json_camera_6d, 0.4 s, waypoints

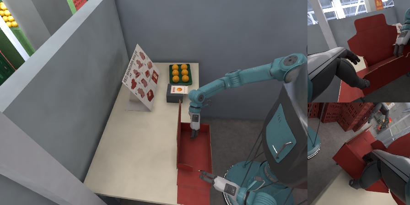R 234 170 1077, 0 61 80, -12 79 -60, 51, tips 15 14 124, 21 80 125, 4 80 125. L 260 339 824, -25 11 96, 90 38 19, 69, tips 15 -5 124, 21 -88 125, 4 -89 125. Base. Camera 952, -10 -67 -74
{"right": {"position": [0.234, 0.170, 1.077], "rotation": [0.993, 0.098, -0.071, -0.121, 0.789, -0.602], "gripper": 0.051, "thumb": [0.015, 0.014, 0.124], "index": [0.021, 0.080, 0.125], "middle": [0.004, 0.080, 0.125]}, "left": {"position": [0.260, 0.339, 0.824], "rotation": [0.351, -0.917, 0.191, 0.903, 0.385, 0.190], "gripper": 0.069, "thumb": [0.015, -0.005, 0.124], "index": [0.021, -0.088, 0.125], "middle": [0.004, -0.089, 0.125]}, "base": [0.000, 0.000, 0.000]}

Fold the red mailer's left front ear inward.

{"right": {"position": [0.236, 0.175, 1.089], "rotation": [0.993, 0.098, -0.066, -0.118, 0.811, -0.573], "gripper": 0.053, "thumb": [0.015, 0.013, 0.124], "index": [0.022, 0.083, 0.126], "middle": [0.004, 0.080, 0.125]}, "left": {"position": [0.215, 0.329, 0.865], "rotation": [0.349, -0.918, 0.187, 0.905, 0.382, 0.187], "gripper": 0.068, "thumb": [0.015, -0.005, 0.124], "index": [0.021, -0.088, 0.126], "middle": [0.004, -0.089, 0.125]}, "base": [0.001, 0.000, 0.000]}
